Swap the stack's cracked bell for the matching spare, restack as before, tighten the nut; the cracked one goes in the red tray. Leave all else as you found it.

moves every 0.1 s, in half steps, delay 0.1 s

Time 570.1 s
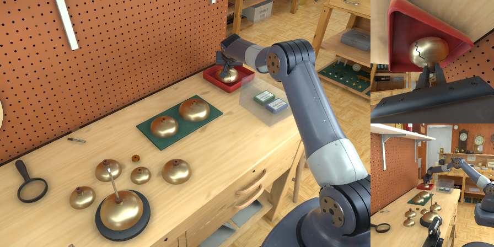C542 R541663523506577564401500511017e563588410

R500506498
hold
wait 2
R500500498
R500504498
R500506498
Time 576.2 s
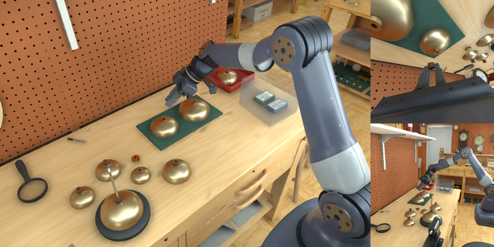C542 R478650444436576493512500401015e555565385

R485516474500484500500
R491524485
R497530494
R500520498500500500500
R502504500
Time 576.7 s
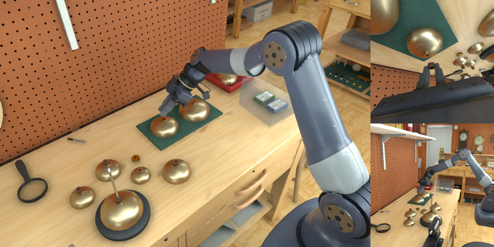C542 R473656437438577484525500403015e552568387

hold
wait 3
R502498500
R504498500
hold
hold
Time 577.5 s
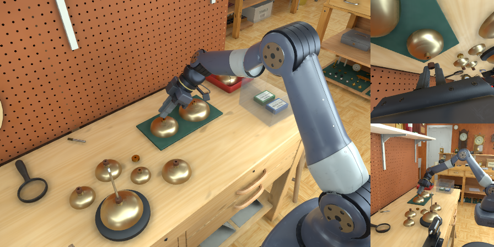C542 R473656438438577484525500403015e552568387

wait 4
R500512502
R499522506
R499524506
R500516502
hold
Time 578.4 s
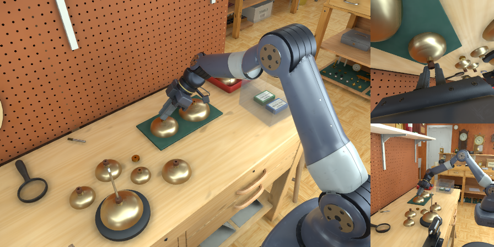C542 R473660439438577484525500403015e551570389

hold
R502502498500498500510
hold
R502500498500500500500
hold
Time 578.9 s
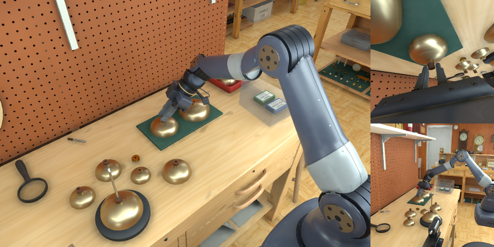C542 R473662439438577484525500403025e550571389

R502500498
R502508500
R502514500
R500510498
R500502498
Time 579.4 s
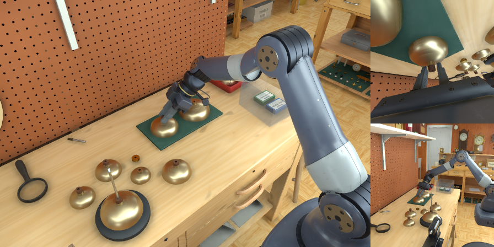C542 R473663439438577484525500403025e550571390

hold
R502498500500500500475
hold
hold
hold
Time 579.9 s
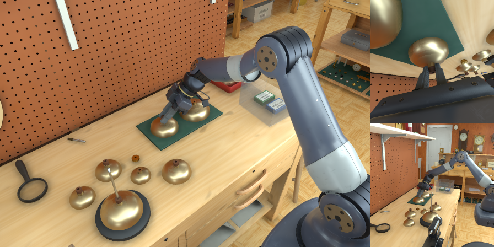C542 R473664439438577484525500403017e550572390

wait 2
R502474498
R502448496
R499420490500498500500
R498404484500496500500
R495394471500494500500
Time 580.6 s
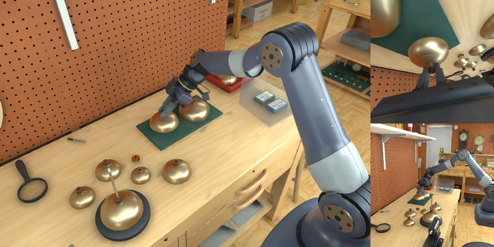C542 R473654438438577483526500403017e552568387

R492396459500492502500
R488406444500488502500
R485414434500484500500
R480424424500482500500
R479432415500480502500
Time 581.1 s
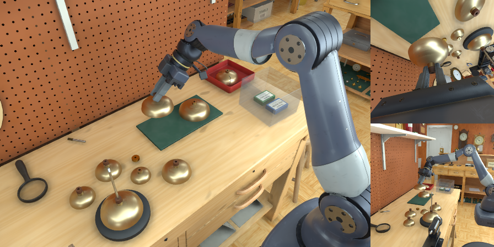C542 R470628426440577478535500406017e556558375

R477446407500478502500
R476454401500478500500
R476462399500476500500
R476468399500476500500
R474476397500476500500
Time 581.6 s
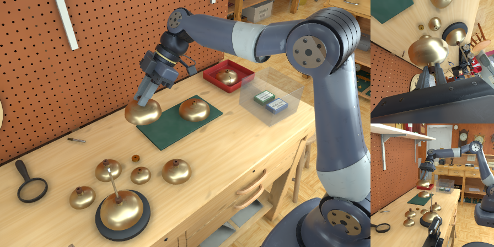C542 R463614400446577466554500416017e556553363

R474482397500476502500
R475488395498474502500
R476490397498476500500
R476494397500476500500
R476502399500476502500
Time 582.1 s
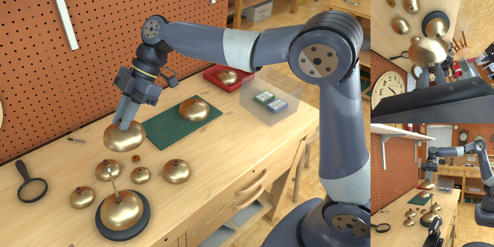C542 R455611371455577454572500430017e553551355

R480516420500480502500
R486528440500486500500
R494534465498492500500
R500534484
R502520496
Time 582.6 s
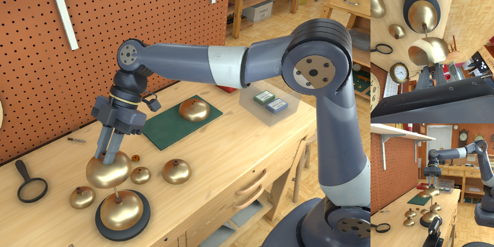C542 R450617351463577447582500443017e548552351

hold
hold
hold
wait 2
R504500502
R504504502
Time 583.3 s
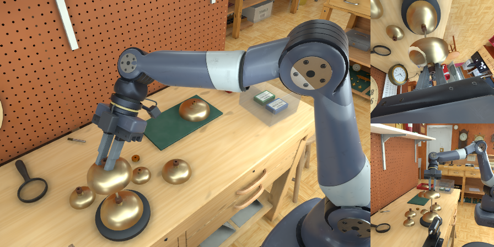C542 R450620350463577447582500443017e548553351

R502508502
R502508500
R504508500
R502508500
R502506500
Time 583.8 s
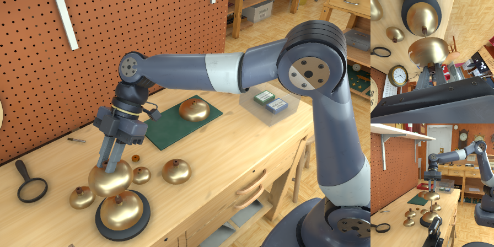C542 R450622350463577447582500443017e547553351

R502506500
R502508500
R502508500
R502496500
hold
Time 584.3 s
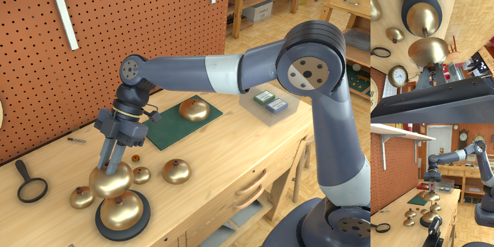C542 R450624350463576447582500443017e547553351

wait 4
R502498500
R504498500
R504500502
R506502503
hold
R504498500
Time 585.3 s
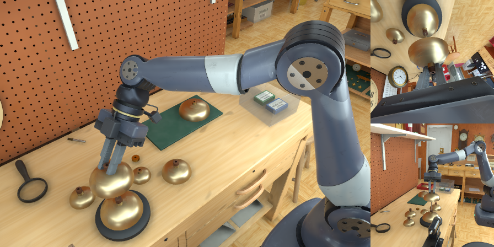C542 R450624351463576447582500443017e547553351

R502500500
R502504500
R502506500
R502506498
R502504500
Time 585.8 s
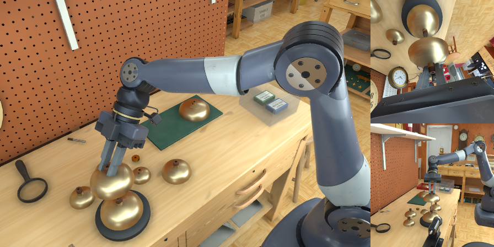C542 R450626351463577447582500443017e546554351

R502504500
R502504500
R502504500
R502504500
hold
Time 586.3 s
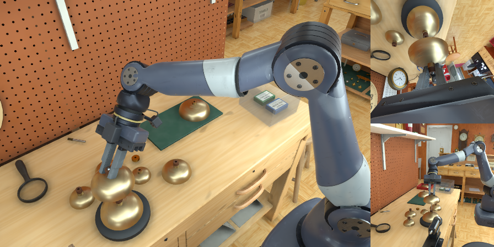C542 R450628350463577447582500443017e546554352

hold
R502514500
R502534500
R502548500500498500500
R502554500
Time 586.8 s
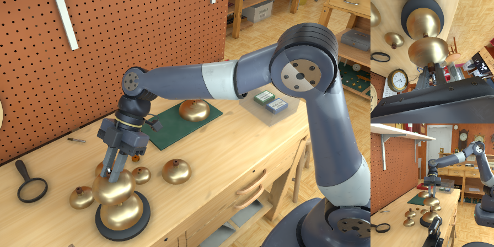C542 R450632350463576447582500443017e544555352

R502558500
R502558500
R502546500
R502534500
R502520500
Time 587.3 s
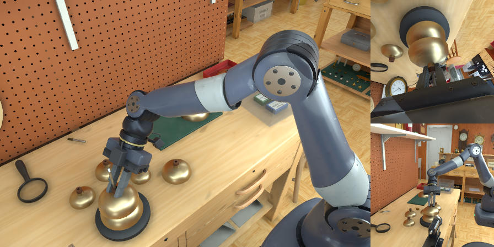C542 R450648350464577447583500443017e539559354

R502514500
hold
hold
R502500500500500500517
hold
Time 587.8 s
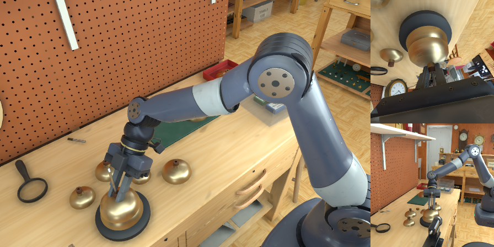C542 R450652350464577447582500443017e537560355

hold
hold
R504496502
R511484511
R520472522
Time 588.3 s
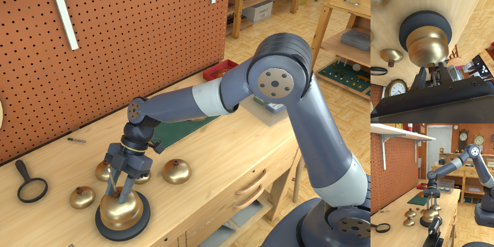C542 R450652351464577447583500444034e537560355

R532472537
R545482551
R560498564
R569512569
R573520574
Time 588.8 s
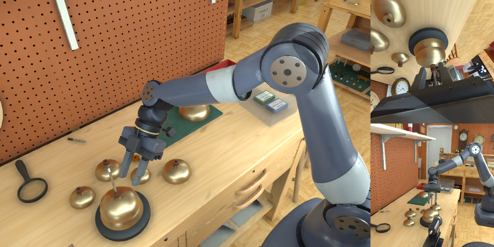C542 R460647362464576447582500443034e544557359

R571526572
R571530572
R569528569
R568526567
R562522561
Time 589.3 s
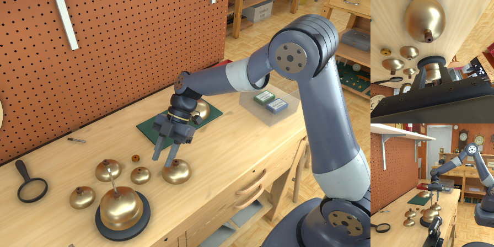C542 R479654382463576447582500443034e550557368

R547518547
R531512531
R516506516
hold
hold
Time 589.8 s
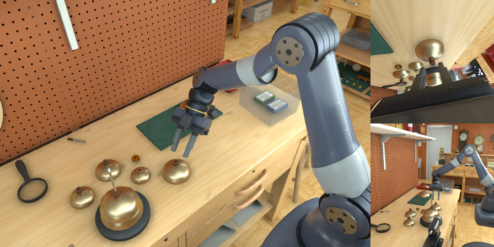C542 R490658393463576447582500443034e554559375

hold
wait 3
R495508491
R489518485
R488526481
R488526479
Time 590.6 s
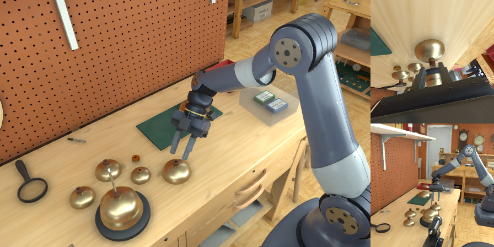C542 R489661392464576447582500443034e552560375

R490522481
R493516487
R497510492
hold
hold
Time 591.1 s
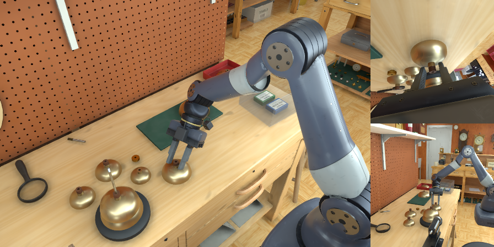C542 R486666388464576447582500443034e549561375

R502498500500500500466
hold
hold
hold
hold
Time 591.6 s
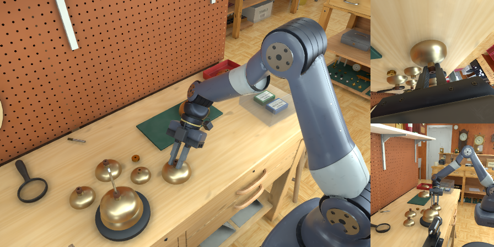C542 R486666388464576447583500443017e549561375

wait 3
R502476500
R500450498
R498424496
R497406494
R493396489
